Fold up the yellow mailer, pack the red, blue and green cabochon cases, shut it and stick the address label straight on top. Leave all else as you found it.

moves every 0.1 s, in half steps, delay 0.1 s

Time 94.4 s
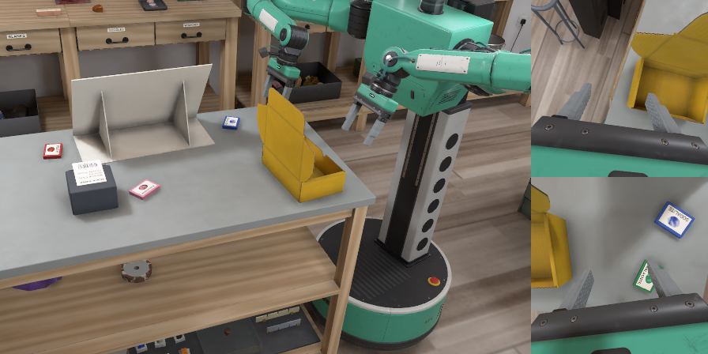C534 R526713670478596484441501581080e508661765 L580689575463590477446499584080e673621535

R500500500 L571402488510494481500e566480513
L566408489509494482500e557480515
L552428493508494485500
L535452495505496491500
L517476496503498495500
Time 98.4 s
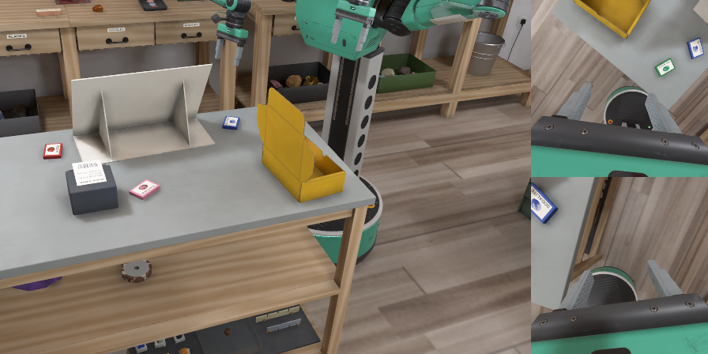C534 R482714746484597479421500561080e438660833 L578665672484597480421500561080e678617666

B487456515
B489463513
B490470511
L506500498500500500500 B492475509
B494482506
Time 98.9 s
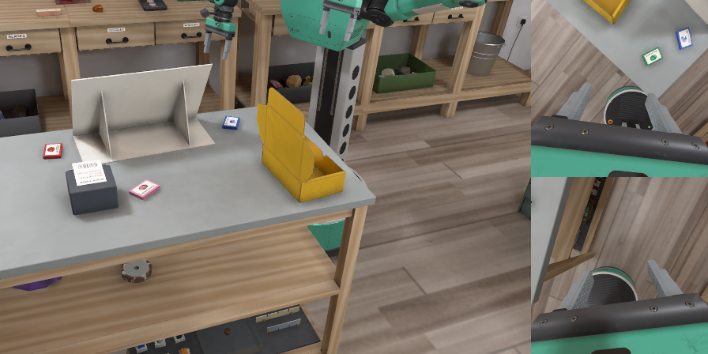C534 R471714759486597478418500557080e423660844 L571665690485597479418500557080e672617690

B497490503
B500496502
B503496502
R503498497 B508492504
B513487506
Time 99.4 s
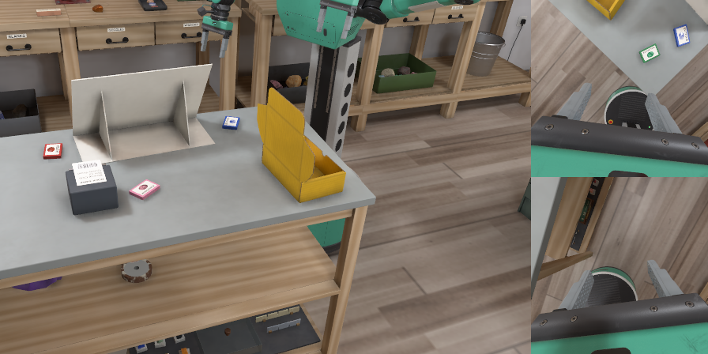C534 R469713761486597478417500555080e417660844 L569665694485597479417500555080e668617695

B518481508
B522476510
B527471513
B532467515
B535464517
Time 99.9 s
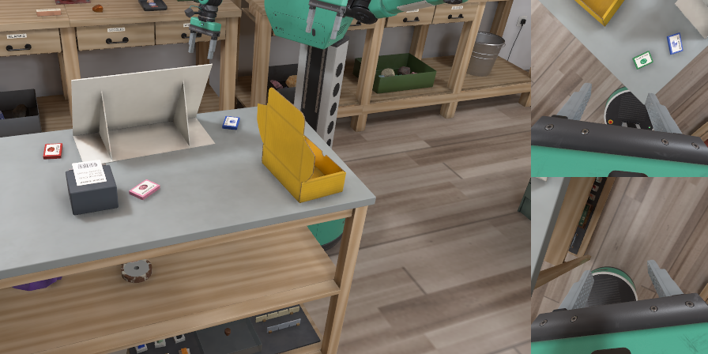C534 R456713755486597478415500553080e403660837 L559665691486597478415500553080e659617696

B539459519
B542456519
B546453521
B548451522
B548450523
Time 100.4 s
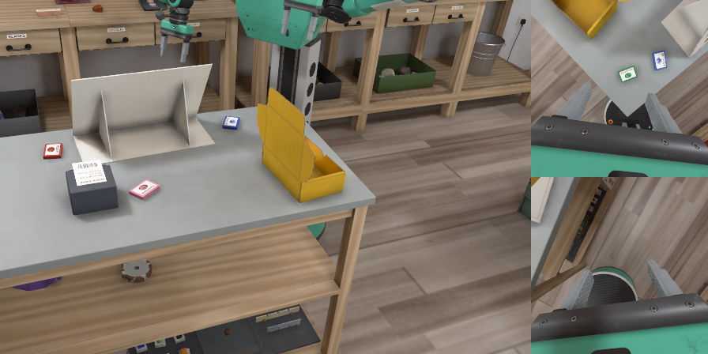C534 R431713740488597477412500547080e372660819 L538665684488597477412500547080e637617695

B550448524
B551448524
B551448524
B551447524
B549449523
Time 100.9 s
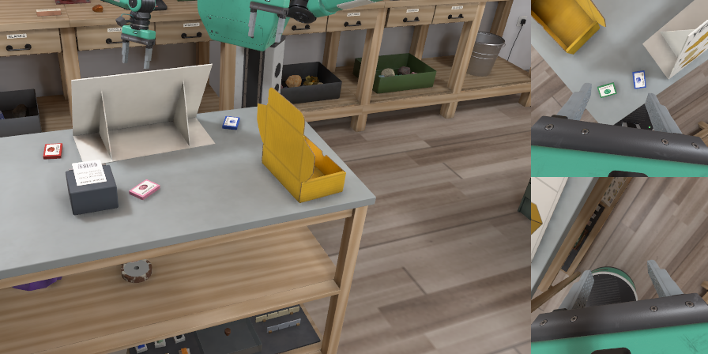C534 R401713720490597476408500539080e335660793 L513665673490597476408500539080e610617693

B549450523
B547451522
B545453521
B541457519
B538460518
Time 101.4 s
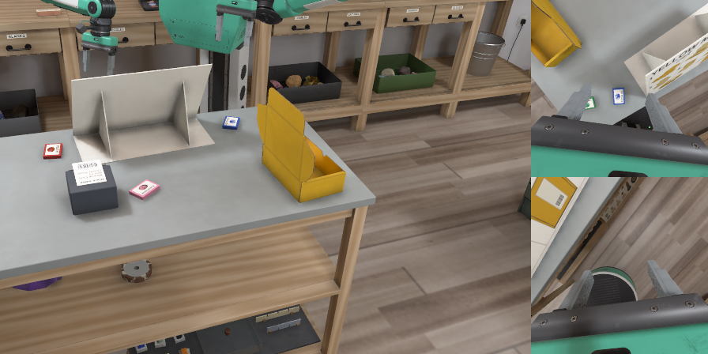C534 R374714698492597475405500531080e303660765 L489665661492597475405500531080e585617689

B534464516
B530468514
B526473512
B522477511
B517483508
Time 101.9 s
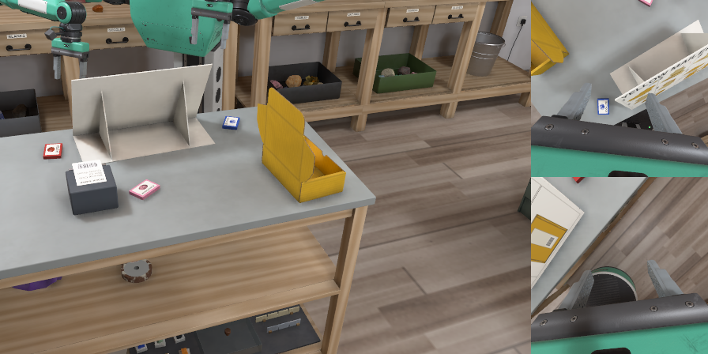C534 R356714681494597475403500525080e281660745 L473665651494597475403500525080e568617685

B512488506
B507493503
hold
hold
hold
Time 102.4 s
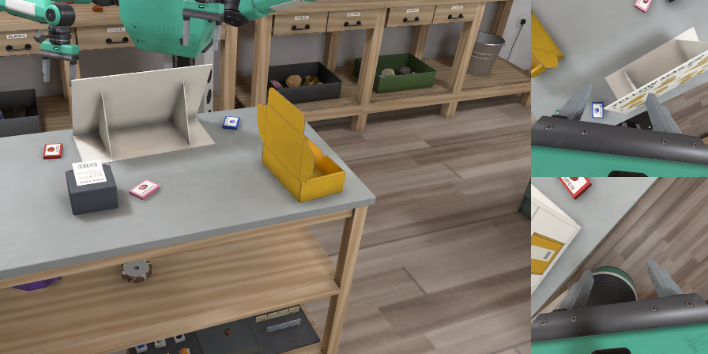C534 R351714676494597475403500523080e275660738 L469665648494597475403500524080e562617683

hold
hold
hold
hold
hold
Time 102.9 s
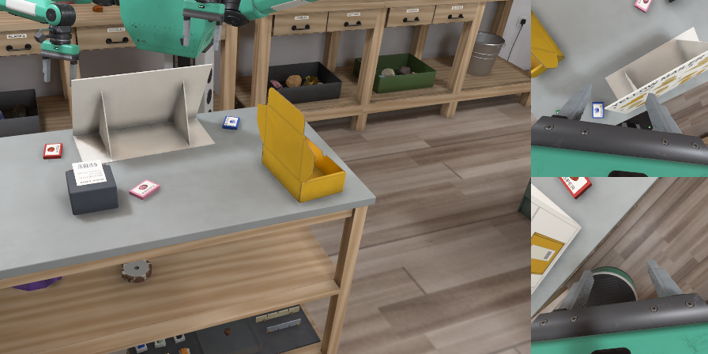C534 R351714676494597475403500523080e275660738 L469665647494597475403500524080e562617683

R496504485504496499500
R490510464510492499500
R483518433520488502500
R477524410527482501500
R472528395531480500500
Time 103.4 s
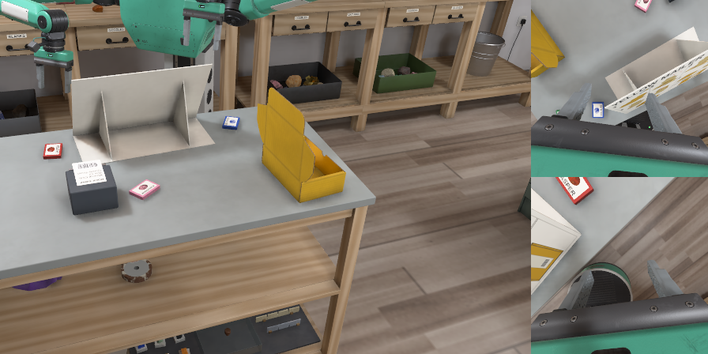C534 R348716665495599485401498516080e277661732 L469665648494597475403500524080e562617683

R474528394531480500500
R483526399530478498500
R494524406528478500500e565502404
R511524413530480501500
R529524416528480503500
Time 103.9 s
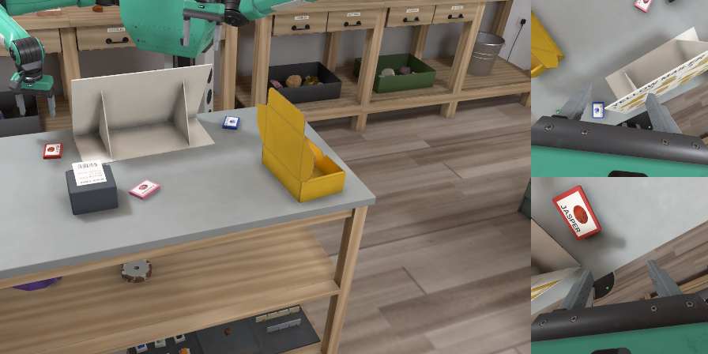C534 R344724638497599513400497496080e290663709 L469665648494597475403500524080e562617683

R545524426527480501500
R554522434527480501500
R548516452521484500500
R535510470513490500500
R515502490506494501500
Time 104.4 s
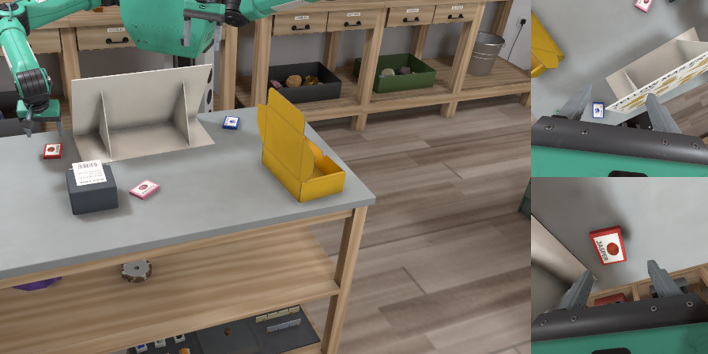C534 R355730620492593535402500479080e317667685 L469665647494597475403500524080e562617683

hold
R497498503498500501500
hold
R501502502
R504522507
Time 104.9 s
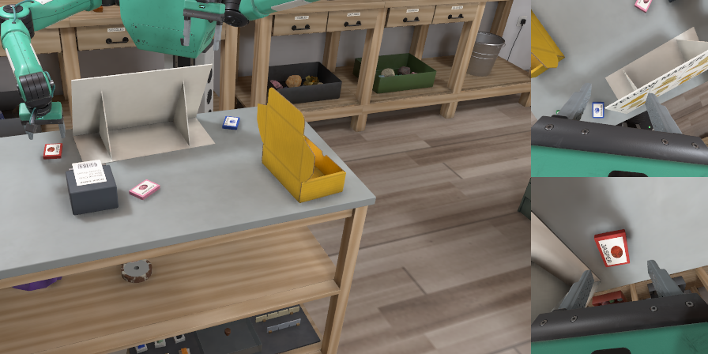C534 R357730619491593536403500478080e321667682 L469665647494597475403500524080e562617683

R506542516
R503554519
R500556516
R499544511
R499528508
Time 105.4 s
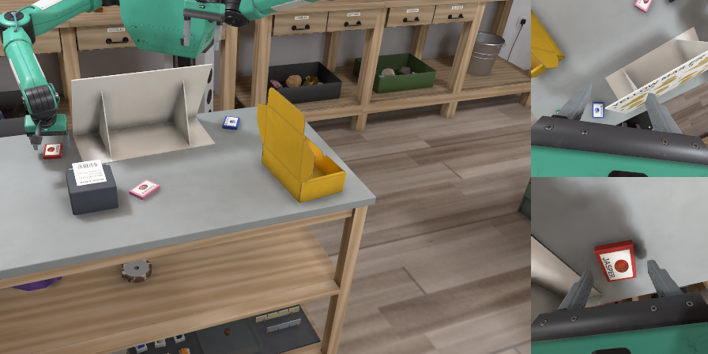C534 R358743622491593537403500478080e321673683 L469665647494597475403500524080e562617683

R499510506
R498502504
hold
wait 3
R500498503500500500460
R500498503500500500460
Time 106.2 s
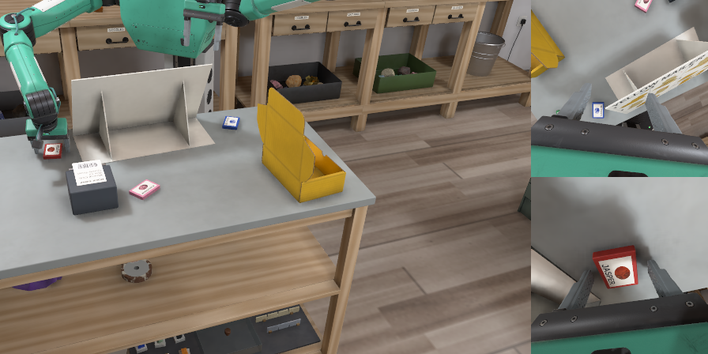C534 R358745623491593537402500478080e320675684 L469665647494597475403500524080e562617683

R500498503500500500460
R500498503500500500460
R500498503500500500490
R500498503500500500490
R498498501500500500490
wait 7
R498498504
hold
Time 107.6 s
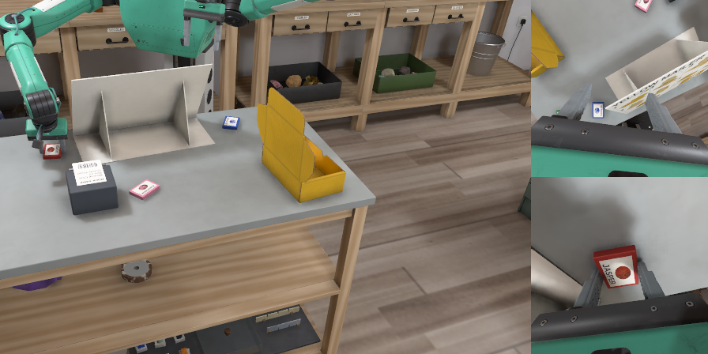C534 R358745622491593537402500478051e321675684 L469665647494597475403500524080e562617683

hold
hold
R492486499
R485474497499502498500
R473458499499508498500
R468450506500516500500
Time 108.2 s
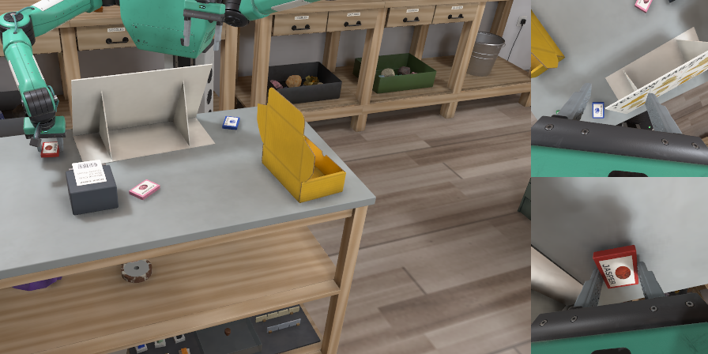C534 R355742622492593536402500479051e318672685 L469665647494597475403500524080e562617683

R470452517500530500500
R475462529500544500500
R477468541500556500500
R479470546500562500500
R483472548500564500500
